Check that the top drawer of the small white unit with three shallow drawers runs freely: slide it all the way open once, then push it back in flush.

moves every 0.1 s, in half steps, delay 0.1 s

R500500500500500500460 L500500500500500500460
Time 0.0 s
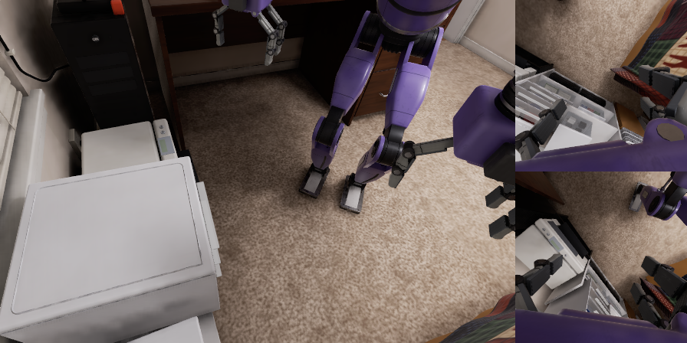C550 R499588420500600500591500460128e497451458 L573584310500600500591500460128e656531323

R495500490499500499460e489510512 L492504503499498504460
R487500475494500498460e475524531 L479512511501494511460
R475502456490500496500e457544545 L460522521501490520500
R464502438486500495460e450556547 L445528526502486528460
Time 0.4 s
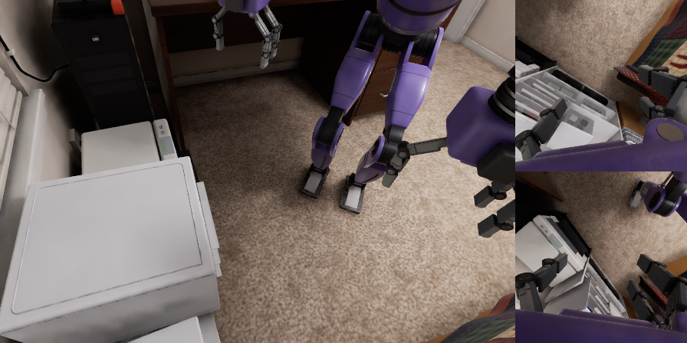C550 R496588414502600496591497460099e492457464 L568586312492600500593508464115e656533324

R460504427483500495460e454556531 L438532531502484531460
R460504427481500494460 L437534529503484532460
R460504427481500494460 L434534530502484534460
R460506427483500495460 L435534528502484534463
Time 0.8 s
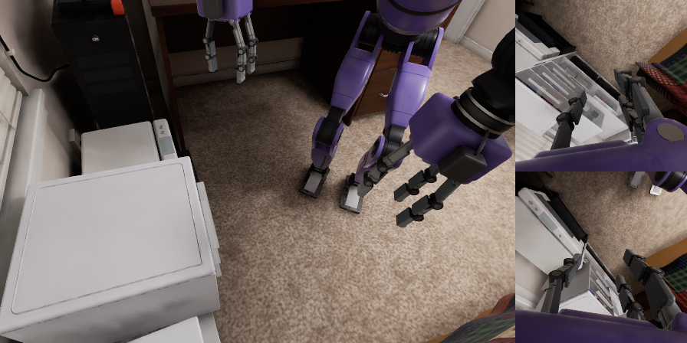C550 R487589399507598483591487461054e482469469 L554594318469595499592530475042e657543326

R460508427483500495468 L435532528502484534500
R460510427481500494500 L435532525501484535500
R460510427481500494500 L432532525501484535500
R459510429483500495500 L433534524502484534500e493560526
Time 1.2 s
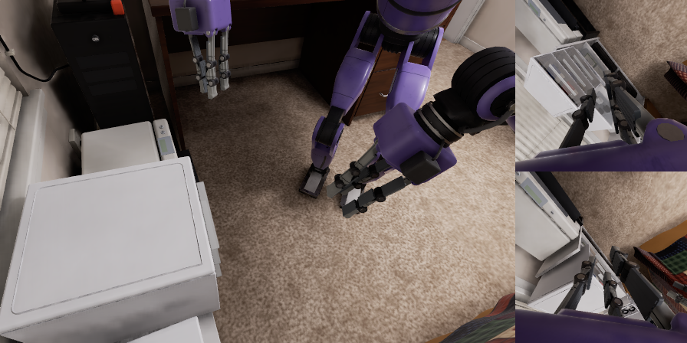C550 R478591383511595470590478463022e474484470 L540601324446584495584553486022e657556331

R460510427483500495500 L432534523502484534500
R460514427481502494500 L433532521502484534500
R459514429481502494500 L433532518501482533500
R460516430483500495500 L433532515501482533500
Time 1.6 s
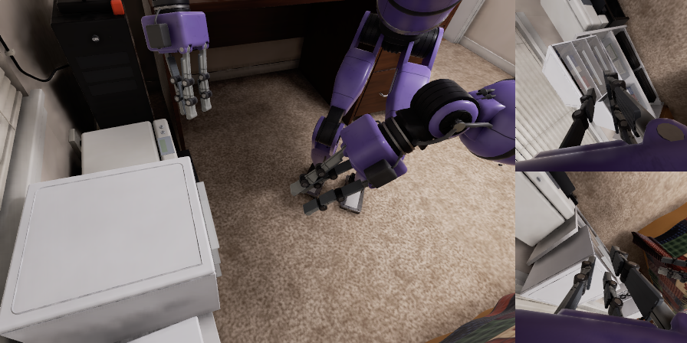C550 R469594367516590458589469466022e468504469 L525608329428569489570572497022e654571339

R462516429483500495500 L430534516501484535500
R462518429481500494500 L431534511501482535500
R459518429481500494500 L430532507502482534500e458576578
R460518430483502495500 L429530504501482533500e451570582
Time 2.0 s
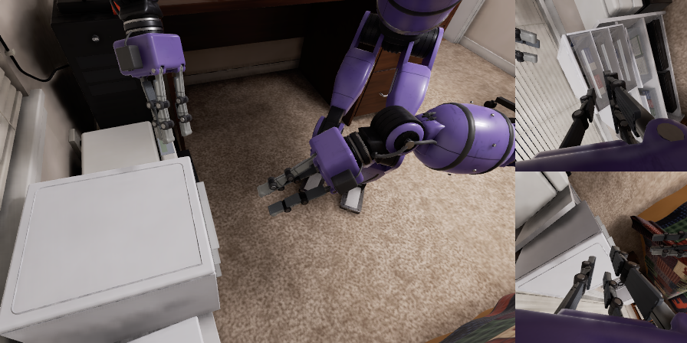C550 R460598351520583447587460471022e466525463 L510615332415549480549587506022e646588353

R466516438484502497500 L439526502499484528500
R474514453487502497500 L455522503500488521500
R484508473 L473514500501492514500
R495502490497500500500
